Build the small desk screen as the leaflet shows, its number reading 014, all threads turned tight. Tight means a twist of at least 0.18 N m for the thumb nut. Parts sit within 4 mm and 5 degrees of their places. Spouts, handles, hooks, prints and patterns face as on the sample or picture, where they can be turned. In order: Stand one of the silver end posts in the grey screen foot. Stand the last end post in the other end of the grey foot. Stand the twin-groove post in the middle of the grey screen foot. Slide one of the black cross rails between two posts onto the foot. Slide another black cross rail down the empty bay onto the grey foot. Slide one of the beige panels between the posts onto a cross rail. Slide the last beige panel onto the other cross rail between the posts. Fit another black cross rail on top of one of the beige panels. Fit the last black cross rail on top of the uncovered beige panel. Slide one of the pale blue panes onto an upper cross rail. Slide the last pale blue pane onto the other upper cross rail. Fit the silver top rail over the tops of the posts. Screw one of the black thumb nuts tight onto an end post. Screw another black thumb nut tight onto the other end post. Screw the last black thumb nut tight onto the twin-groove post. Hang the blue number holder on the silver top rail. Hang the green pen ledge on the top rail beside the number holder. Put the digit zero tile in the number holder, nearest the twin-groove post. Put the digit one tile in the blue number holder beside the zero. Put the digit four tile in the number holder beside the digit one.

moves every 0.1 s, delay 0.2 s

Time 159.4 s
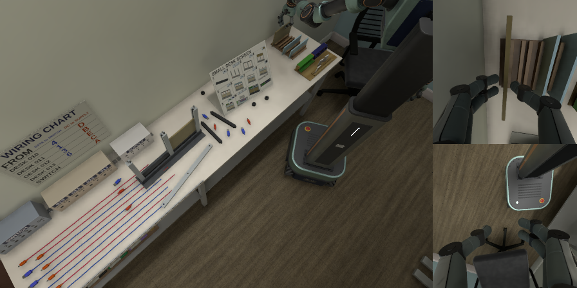C564 R780799475495600496404496529045t500469645i512530646m488530646e769708406 L615786616497600504569505428018t500517645i512483646m488483646e625710537

L500502499t500497501m500504500
Lt500495500i500506500m500506500
Lt500494500i500506500m500506500
Lt500494500i500506500m500505500
Lt500499500i500503500m500506500
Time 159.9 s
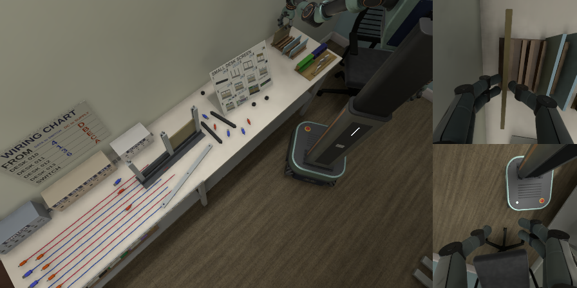C564 R780799475495600496404496529045t500469645i512530646m488530646e769708406 L615790616497600503569505428010t500514646i512487647m488487647e626710538

L500499499t500495497i500505497m500504498
Lt500487493i500511495m500510495
Lt500479489i500515493m500514493
Lt500478488i500516492m500516492
Lt500479489
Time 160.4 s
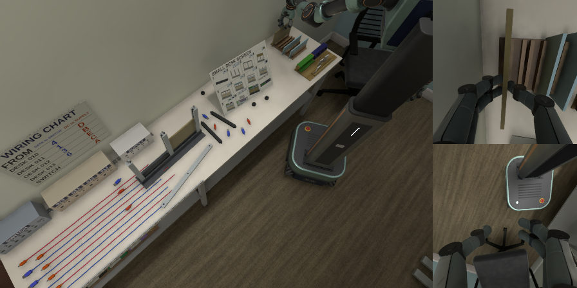C564 R780799475495600496404496529045t500469645i512530646m488530646e769708406 L615790616497600503569505428003t500511645i512491647m488491647e626710538

L501495499
L501490499
L500480499
L499469498500501500500
L499457496500504500500
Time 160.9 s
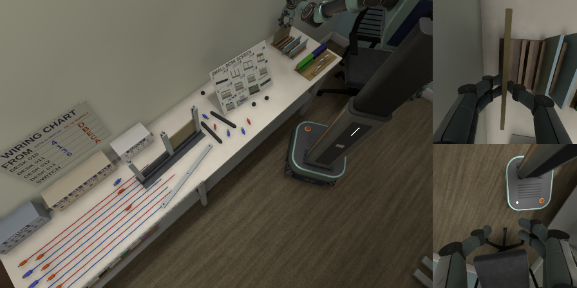C564 R780799475495600496404496529045t500469645i512530646m488530646e769708406 L616788616497600504569505428002t500510645i512491647m488491646e626710537

L499448494500506500500
L498443492500509500500
L498441491500512500500
L498442490500513500500
L498443490500513500500
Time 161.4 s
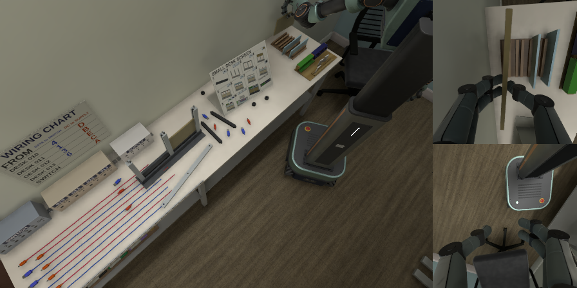C564 R780799475495600496404496529045t500469645i512530646m488530646e769708406 L615763614497600504561506421002t500510645i512491646m488491646e615707532

L497442491501513500500
L498441491501513500500
L498441490500512500500
L498442490500512500500
L498441490500513500500
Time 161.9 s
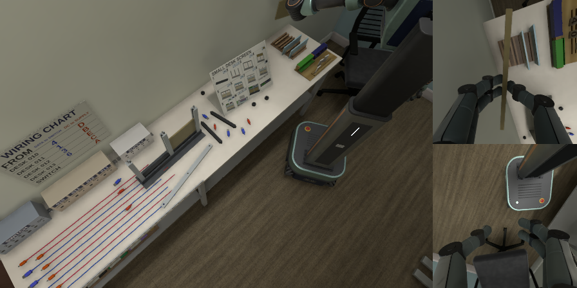C564 R780799475495600496404496529045t500469645i512530646m488530646e769708406 L614733610497600507541507409002t500510645i512491646m488491646e600693530

L498442490500513500500
L498446491500512501500
L498453492501510501500
L500467494501507500500
L500481496500504500500
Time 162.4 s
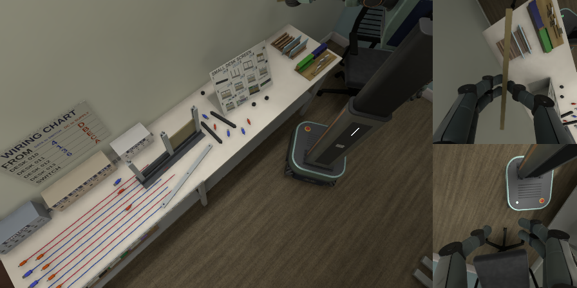C564 R780799475495600496404496529045t500469645i512530646m488530646e769708406 L612704605498600508519508402002t500510645i512491646m488491646e590675530

L501491498
hold
hold
hold
B499500501
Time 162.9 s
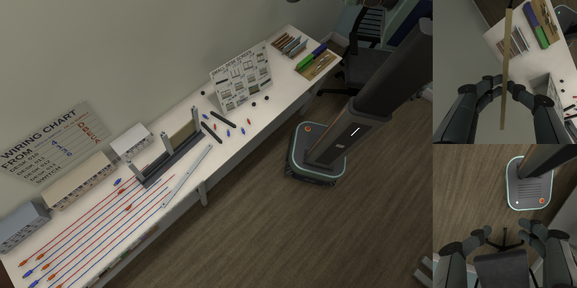C564 R780799475495600496404496529045t500469645i512530646m488530646e769708406 L612697604498600508514508401002t500510645i512491646m488491646e589670531

B494503508
B484508521
B472514536
B461519549
L493498492 B451523560
B445525569
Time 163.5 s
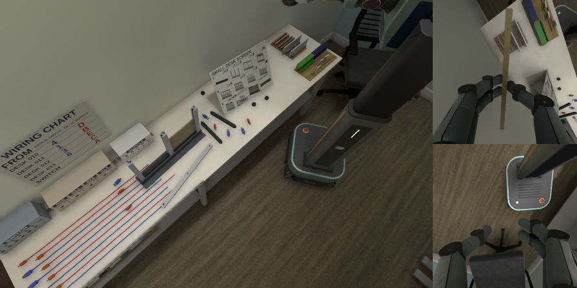C564 R776799475494600495403496523045t500469645i512530646m488530646e768708404 L601697595497600508520508402002t500510645i512491646m488491646e580670518

B440526575
B440526576
B442525573
B448523567
B455520558
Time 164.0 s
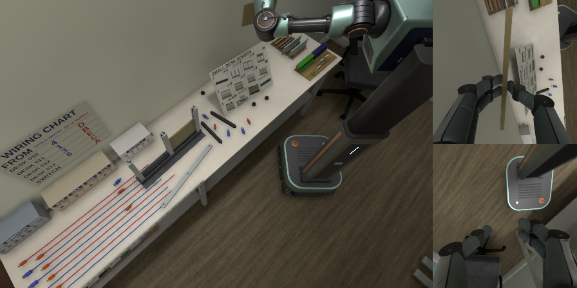C564 R751799464496600495400496499045t500469645i512530646m488530646e761708395 L551697537496600507543508410002t500510645i512491646m488491646e552670460

B464517547
B476512532
B488506516
B497505508
B503512513
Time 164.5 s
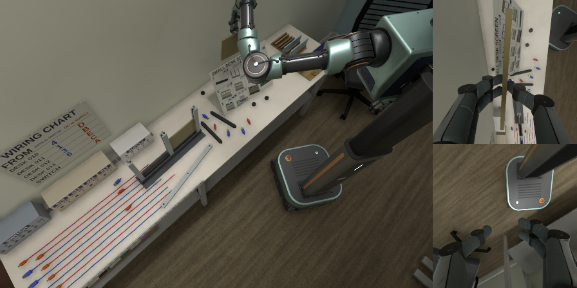C564 R735798452497600495402496479045t500469645i512530646m488530646e758708388 L525697484494600507560509420002t500510645i512491646m488491646e540671410

B506524527
B507537541
B508549554
B509558562
B510564570
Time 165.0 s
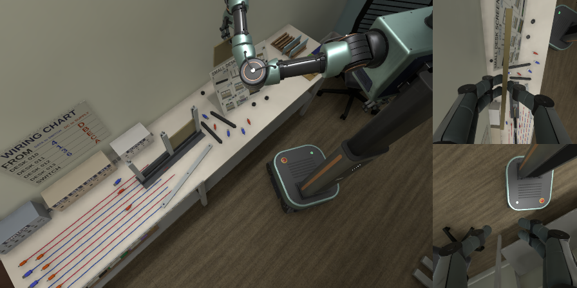C564 R724799457497600493404495472045t500469645i512530646m488530646e750708392 L513696473493600505566509425002t500510645i512491646m488491646e531671398

B510565571
B510566573
B509563570
B508557565
B508549555
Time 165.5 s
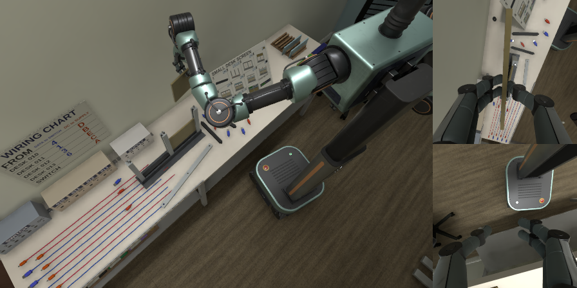C564 R676799461499600493414496449045t500469645i512530646m488530646e719708405 L466698424493600504582508444002t500510645i512491646m488491646e505670357

B507540545
B505530533
B503516518
hold
hold
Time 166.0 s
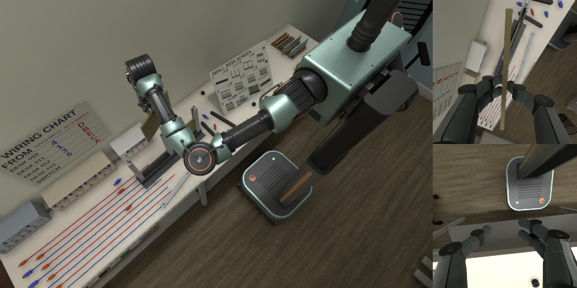C564 R641798455501600494425497434045t500469645i512530646m488530646e694708410 L442698379492600503591508460002t500510645i512491646m488491646e493670322

hold
hold
hold
hold
hold
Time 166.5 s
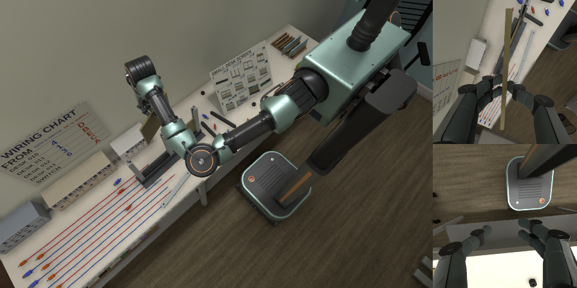C564 R640799456500600493426496433045t500469645i512530646m488530646e693708410 L443697379492600502592509461002t500510645i512491646m488491646e493671320

hold
hold
L499502497499503500500
L494510491499506500500
L486520482498511500500
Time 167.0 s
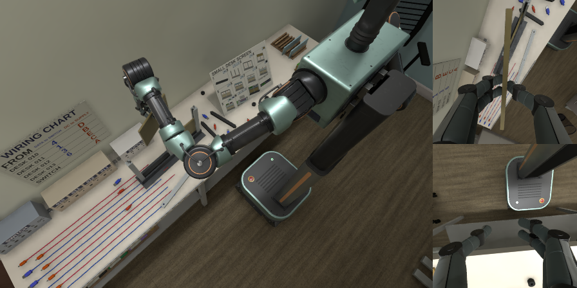C564 R639799455501600493426496433045t500469645i512530646m488530646e693708410 L442697378492600502592508461002t500510645i512491646m488491646e493671320

L481527476498516500500
L479531474497518500500
L479530476497517500500
L482525485498513500500
L487518494499508501500
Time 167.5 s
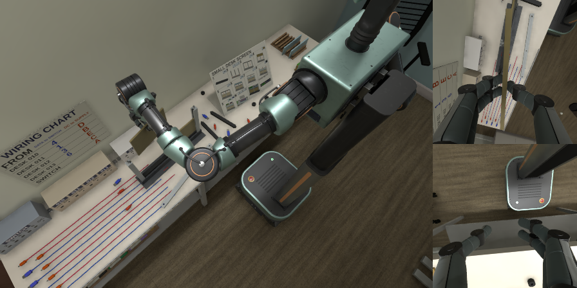C564 R639799455501600493426496433045t500469645i512530646m488530646e693708410 L434709368493600501581506442002t500510645i512491646m488491646e495666315

L492511501499504501500
L496506503
L499501504
L501499501
hold
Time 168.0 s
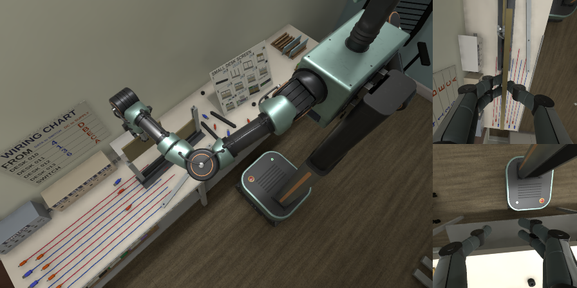C564 R639799455501600493426496433045t500469645i512530646m488530646e693708410 L427718364493600499573505431002t500510645i512491646m488491646e495675320

L502499500
hold
hold
hold
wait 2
L502498501
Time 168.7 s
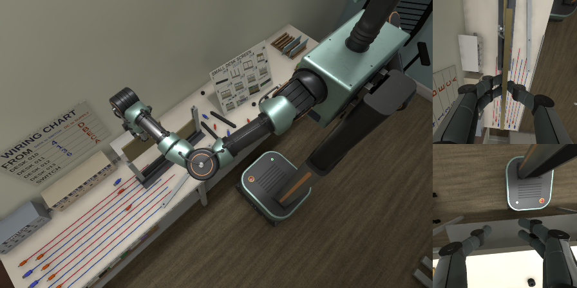C564 R639799455501600493426496433045t500469645i512530646m488530646e693708410 L427719365493600499573505431002t500510645i512491646m488491646e495676320

hold
L502498500
L502498500
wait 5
L498500503
L494501506
L492503508501499499500
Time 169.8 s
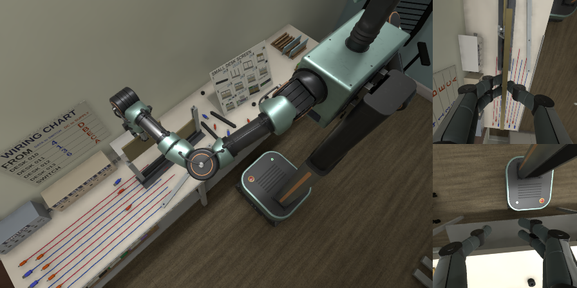C564 R639799455501600493426496433045t500469645i512530646m488530646e693708410 L427719365493600499573505431002t500510645i512491646m488491646e495676320

L493504508
L496505506
L498506503
L500506500
L501505499
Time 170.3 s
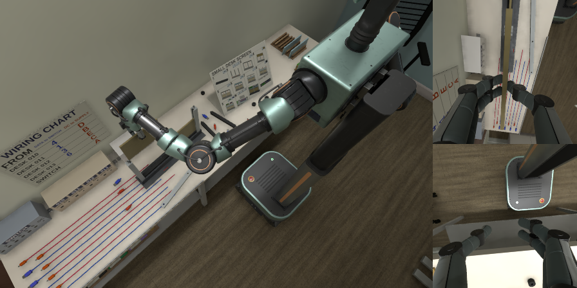C564 R639799455501600493426496433045t500469645i512530646m488530646e693708410 L423721368494600500573505432002t500510645i512491646m488491646e493683329

L501505499
L502506500
L503505501
L504503502
L503503502
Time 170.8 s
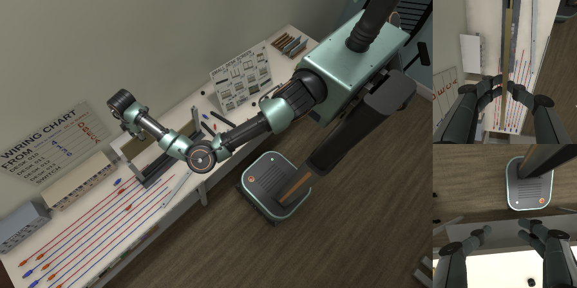C564 R639799455501600493426496433045t500469645i512530646m488530646e693708410 L423724368493600500573505432002t500510645i512491646m488491646e494684329

L502505501
L501505500
L501504499
L501502499
hold
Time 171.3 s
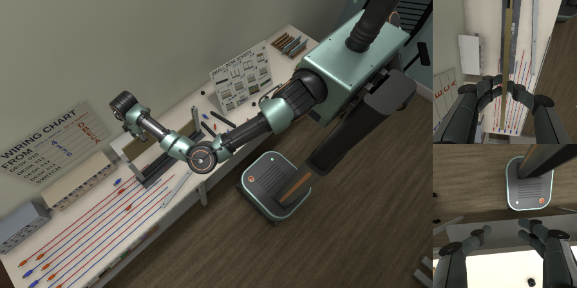C564 R639799455501600493426496433045t500469645i512530646m488530646e693708410 L423728369493600500573505432002t500510645i512491646m488491646e494686329

hold
hold
L501500500501500500500
L501503499501500499500
L500509497502500498500
L499515496503500498500
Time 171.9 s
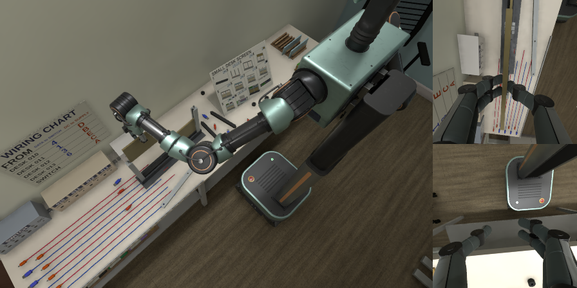C564 R639799455501600493426496433045t500469645i512530646m488530646e693708410 L423729368494600501573505432002t500510645i512491646m488491646e494686329

L500523497
L501530498502500500500
L501535500501500500500
L501538500
L501539501
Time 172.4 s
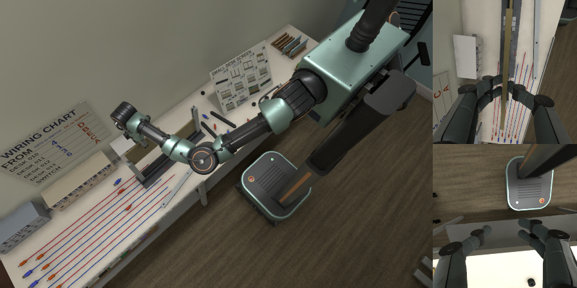C564 R639799455501600493426496433045t500469645i512530646m488530646e693708410 L422738367496600504573505432002t500510645i512491646m488491646e496689330

L502538500
L502538500
L502538500
L501535500
L501530500
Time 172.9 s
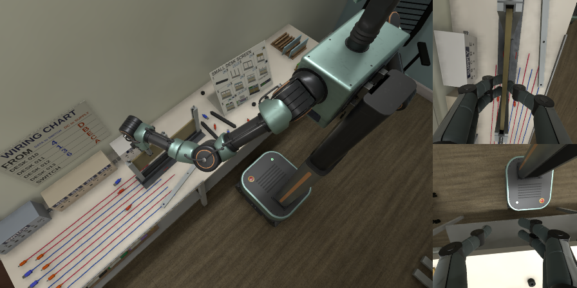C564 R639799455501600493426496433045t500469645i512530646m488530646e693708410 L422761367497600505573506432002t500510645i512491646m488491646e498696336

L502523501
L502515500
L502508500
L501503499
L501500500
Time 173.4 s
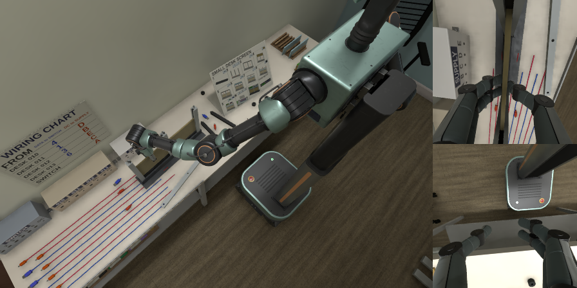C564 R639799455501600493426496433045t500469645i512530646m488530646e693708410 L422776367496600505573506432002t500510645i512491646m488491646e499701343

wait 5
L501500499
hold
hold
L501499500t500485493i500512495m500513494
Lt500495498i500504498m500504498
L501498500t500501500i500499500m500499500
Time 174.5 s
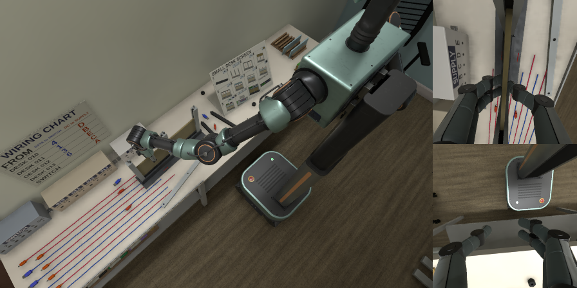C564 R640799455501600493426496433045t500469645i512530646m488530646e693708410 L422777367496600505573506432002t500510645i512491647m488491646e499701344

Lt500502500i500498500m500498500
Lt500503500i500497500m500497500
L501497500t500504500i500496500m500496500
L501491500t500508500i500493500m500493500
L501484500t500506500
L501478500
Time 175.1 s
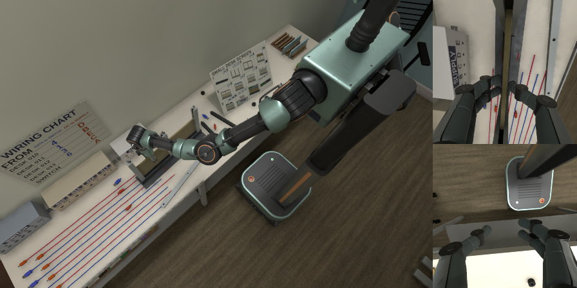C564 R639799455501600493426496433045t500469645i512530646m488530646e693708410 L422776367496600504573506432011t500514645i512487647m488487647e499701344

L502477499
L501483500
L501490500
L501496501
L501498500
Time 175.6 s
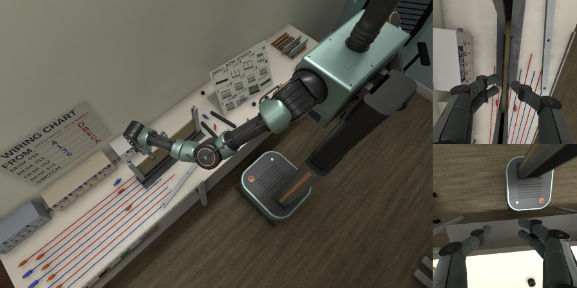C564 R639799455501600493426496433045t500469645i512530646m488530646e693708410 L422768367496600504573506432021t500519645i512482647m488482647e499699339

hold
hold
L504491502t500508500i500492500m500492500
L508482504
L514469506500498501500
L520458508500495502500
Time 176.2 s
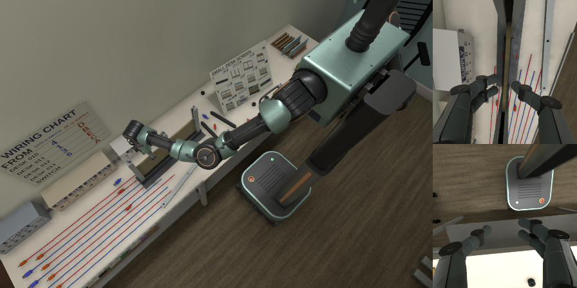C564 R639799455501600493426496433045t500469645i512530646m488530646e693708410 L422766367496600505573506432023t500521646i512480647m488480647e499698338

L526453510500493502500
L532453513500491502500
L537459516499488501500
L541469518499486501500
L545485520500484500500
